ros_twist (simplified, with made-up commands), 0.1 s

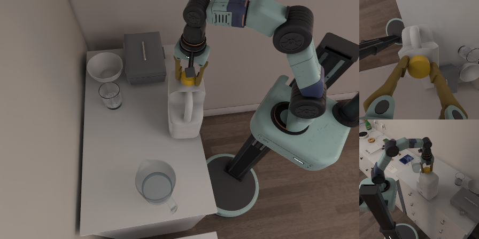R 160 -316 280, 1 0 -100, 27 -96 1, 45. Camera 558 -91 832, -42 -25 -87, -58 81 4

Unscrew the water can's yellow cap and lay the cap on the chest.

twist: {linear: {x: -0.189, y: 0.047, z: -0.004}, angular: {x: 0.01, y: 0.02, z: 0.11}}
gripper: {position: 0.036}
